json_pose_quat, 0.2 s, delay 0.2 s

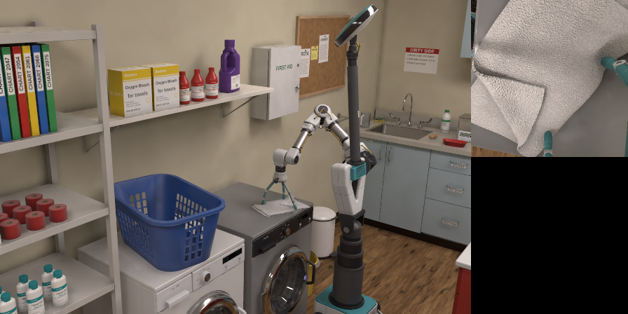R 457 30 864, 2 -1 -100, 98 -21 2, 175, tips 0 -138 177, 80 48 198, -80 43 199. Base. Camera -1053 2261 1971, 61 -74 -29, -77 -64 1
{"arm": {"position": [0.457, 0.030, 0.864], "rotation": [0.008, 0.777, 0.629, 0.004], "gripper": 0.175, "thumb": [0.000, -0.138, 0.177], "index": [0.080, 0.048, 0.198], "middle": [-0.080, 0.043, 0.199]}, "base": [0.000, 0.000, 0.000]}

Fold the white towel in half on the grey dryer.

{"arm": {"position": [0.430, 0.023, 0.861], "rotation": [0.003, 0.705, 0.709, -0.001], "thumb": [0.000, -0.137, 0.178], "index": [0.078, 0.045, 0.200], "middle": [-0.078, 0.045, 0.200]}}
